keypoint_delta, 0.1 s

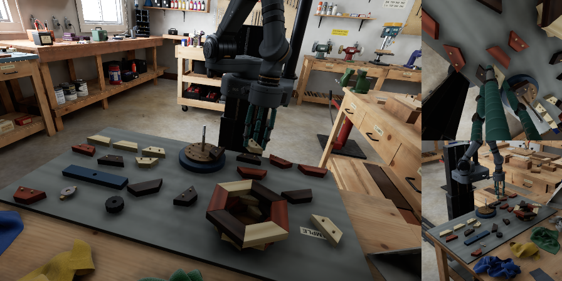R 179 349 670, -4 100 -5, -21 -6 -98, 52. Base. Camera 459, 4 47 88, 100 -8 0

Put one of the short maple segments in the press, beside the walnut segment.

R457500547489500495508502511
